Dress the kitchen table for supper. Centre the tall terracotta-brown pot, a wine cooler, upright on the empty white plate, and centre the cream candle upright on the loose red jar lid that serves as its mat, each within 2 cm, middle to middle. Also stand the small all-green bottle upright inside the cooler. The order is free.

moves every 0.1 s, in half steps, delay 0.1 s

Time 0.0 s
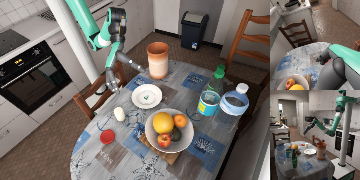C548 R478612363552572454417529453119t521486652i530630654m506630655

hold
R492510501500498504500t500506501i500494501m500494500
R480526502501494510500t500511501i500489501m500488500
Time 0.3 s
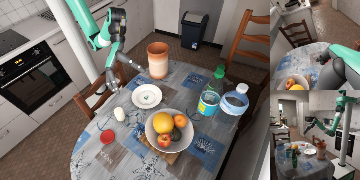C548 R478612363552573454417529452119t521487652i530629654m506630655

R466544502500490514500t500511501i500488500m500488500
R454558504500488520500t500512500i500489500m500488500
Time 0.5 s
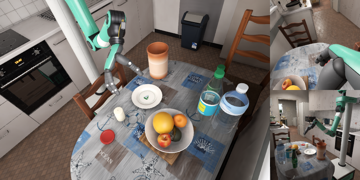C548 R475616364549575456417525450105t522495653i530620655m506621655

R446568505503484522500t500505501i500499500m500499500
R442574503503482524500t500515501i500492501m500495500
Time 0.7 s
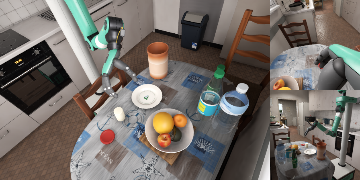C548 R470624364545579459418519446092t522502653i530614655m506615654

R440576505503482524500t500502500i500497500
R442574505503482524500t500509500i500493500
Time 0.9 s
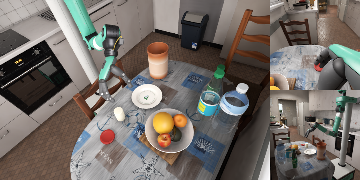C548 R463632365541584464421512440084t521508654i530611655m506614655

R444572505503484522500t500496499i500501499
R448566504504484520500t500506500i500496500m500496500
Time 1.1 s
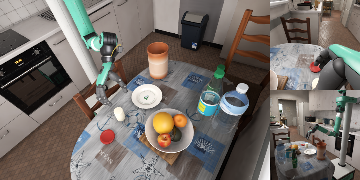C548 R456641366536588468425506434080t522510654i530609655m506612654

R458554503504486516500t500495499i500503500m500499500
R470538502501490512500m500501500
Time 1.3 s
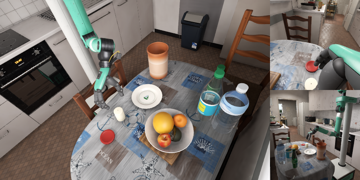C548 R451648366531591472429503430078t521510654i530608655m506610655

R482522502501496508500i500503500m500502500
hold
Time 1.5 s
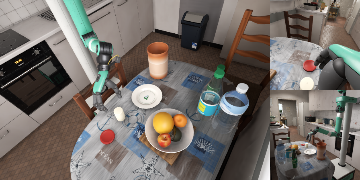C548 R448652366529592473431500428085t521506653i530611655m506611655

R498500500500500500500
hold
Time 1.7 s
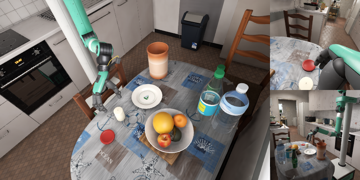C548 R447652366528592473431500428086t521505653i530611655m506611654

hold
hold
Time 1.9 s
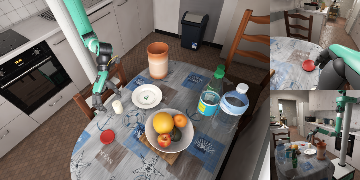C548 R447652366528592473431500428086t521505653i530611655m506611654

R500500502
R496500519500506502500
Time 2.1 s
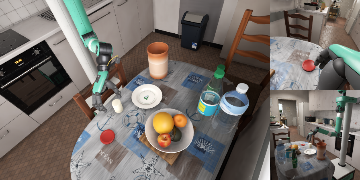C548 R447652367528592473431500428086t521505653i530611655m506611654

R493500539502514504500
R491508560504520503500
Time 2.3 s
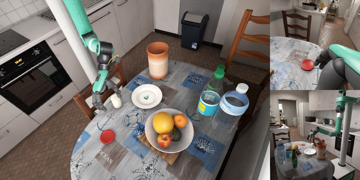C548 R446652370527592473429500430086t521505653i530611655m506611654

R494522563507524505500
R500550536504516503500
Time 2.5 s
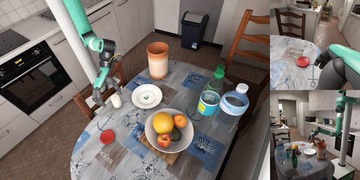C548 R445653376523593472423500436086t521505653i530611655m506611654

R508570501502506502500
R511566489
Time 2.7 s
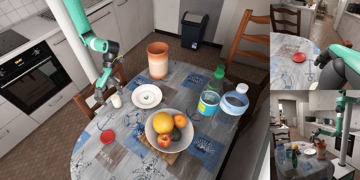C548 R445660379520594472420499440086t521505653i530611655m506611654

R511550489
R507536491
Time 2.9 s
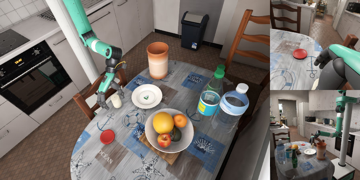C548 R447667377520594472420499440086t521505653i530611655m506611654

R505528493
R504516498
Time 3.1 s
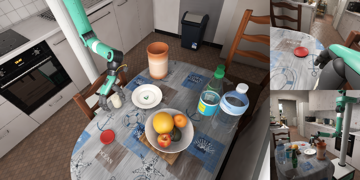C548 R447671376520594472420500440086t521505653i530611655m506611654

hold
hold
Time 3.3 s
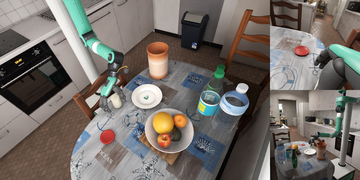C548 R448672376520594472420500440086t521505653i530611655m506611654

R500500514506504503500
R501500526513506508500
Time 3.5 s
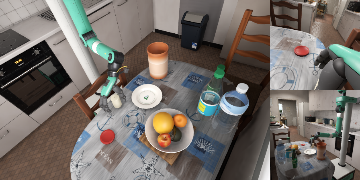C548 R448672377520594473420500441086t521505653i530611655m506611654

R498498531515506510500
R492498529515506510500
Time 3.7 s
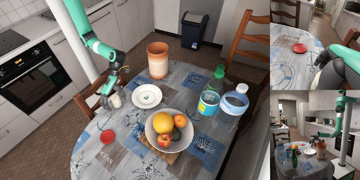C548 R448672380516596478418500443086t521505653i530611655m506611654

R491498523513504508500
R490498517509502507500
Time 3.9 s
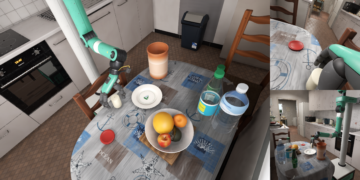C548 R446672384512598482417500444086t521505653i530611655m506611654

R493500511504502503500
hold
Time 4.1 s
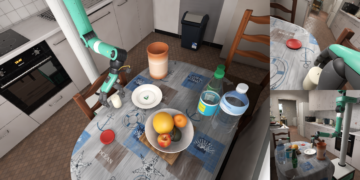C548 R445672385510598485416500445086t521505653i530611655m506611654

R500500500
hold
Rt500505500i500498500m500497500
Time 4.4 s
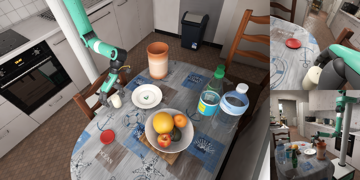C548 R445672386509598485416500445086t521505653i530611655m506611654

Rt500510500i500493500m500492500
Rt500514500i500489500m500488500
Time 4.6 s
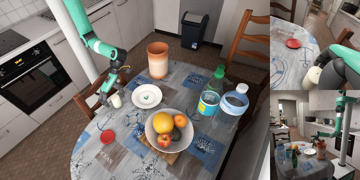C548 R445672386509598485416500445082t522507653i530610655m506610655

Rt500512500i500489500m500488500
Rt500510500i500489500m500488500
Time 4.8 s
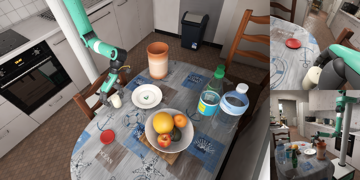C548 R445672386509598485416500445065t522516653i530602655m506602655

Rt500509500i500488500m500488500
Rt500495500i500488500m500488500
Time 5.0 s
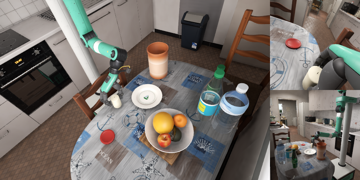C548 R445672386509598485416500445053t522521653i530596655m506594655

Rt500498500i500500499m500501500
Rt501505499i500499499m500503499
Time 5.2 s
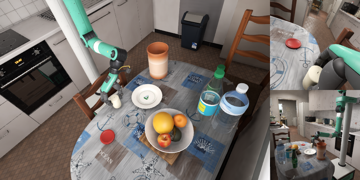C548 R445672386509598485416500445048t521520653i530589655m506587655

Rt501518498i500492498m500498499
R500496500t501519497i500489498m500494498
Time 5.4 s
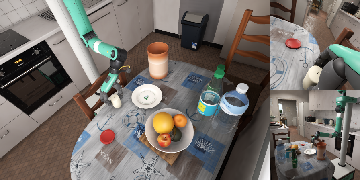C548 R445672386509598485416500445048t522523653i530591654m506591654

R500482496t501515498i500488498
R497466488500502500500t501515498i500487498m500495499
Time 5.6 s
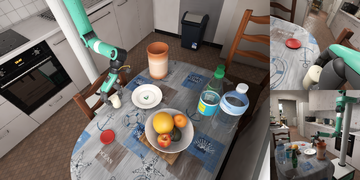C548 R445671386509598485416500445044t521525653i530591654m506588654

R492456467500504500500
R489452445500506500500i499488498m500496500
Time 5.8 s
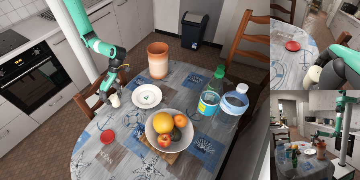C548 R444667384509598485416500446044t521524653i530590654m506587654

R484462423500510500500t502516497
R483476411500512500500
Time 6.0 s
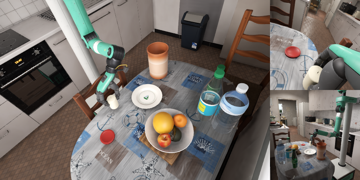C548 R443662376509598485414500448044t521524653i530590655m506587654

R480486406500514500500
R480494404500514502500
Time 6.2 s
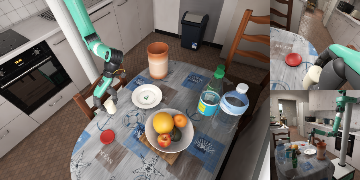C548 R441660366509598485412501453044t521525653i530590655m506587654

R480500402498512502500
R480504404498512500500
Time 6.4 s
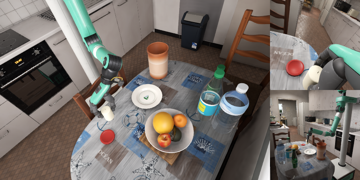C548 R439660355507599485409500458044t521525653i530590655m506587654

R481508412498512500500
R484512421498510500500
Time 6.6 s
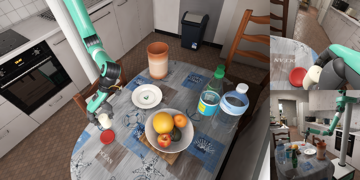C548 R436661345507599485408500462044t521525653i530590655m506587654

R489518445498506500500
R494522467498504500500
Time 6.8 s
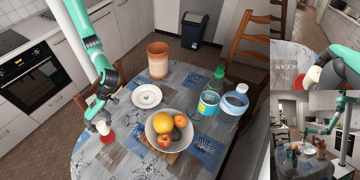C548 R434662337506599485406500465044t521525653i530590655m506587654

R498514486
hold
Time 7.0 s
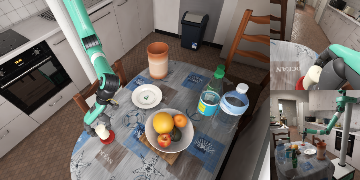C548 R434665334506599484406500466044t521525653i530590655m506587654

hold
hold
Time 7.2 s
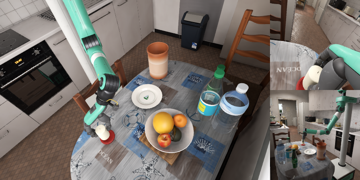C548 R434665334506599484406500466044t521525653i530590655m506587654

R504512500502500500500
R506524497504500500500
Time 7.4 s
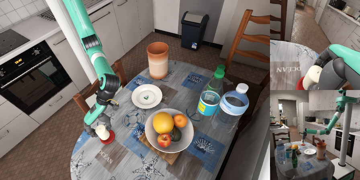C548 R434665334506599484406500466044t521525653i530590655m506587654

R505524495504500501500
R504516498
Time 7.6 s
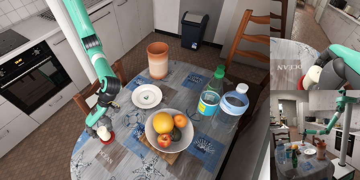C548 R435669334506599486406500466044t521525653i530590655m506587654

R504508500
hold
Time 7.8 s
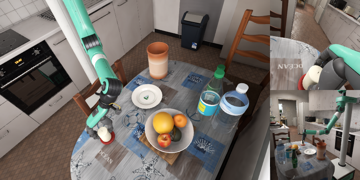C548 R435670333505599486406500466044t521525653i530590655m506587654

R500504502502500500500
hold
R500506500t503515498
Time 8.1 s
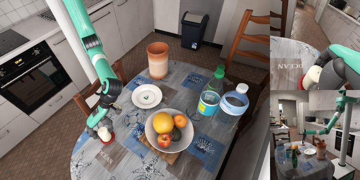C548 R435670333505599486406500466044t521525653i530590655m506587654

Rt502506500i500501499m500502499
Rt501482502i500529496m500522499
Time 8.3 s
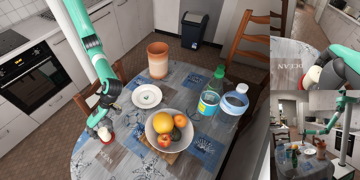C548 R435670333505599486406500466044t522524653i530590655m506587654

Rt501452493i500550488m500545493
Rt500437480i500557480m500560482
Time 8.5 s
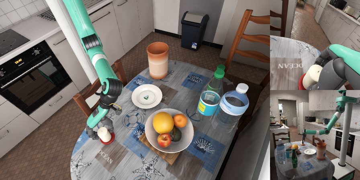C548 R435670333505599487406500466068t522516655i530607653m505601654

Rt501451477m500550479
Rt496476484
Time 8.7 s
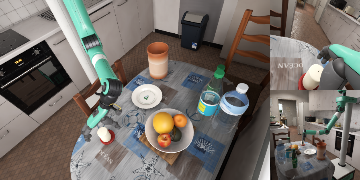C548 R435670333505599487406500466119t523471643i530646640m505642643

Rt499493493i500510494
Rt500499498i500506496
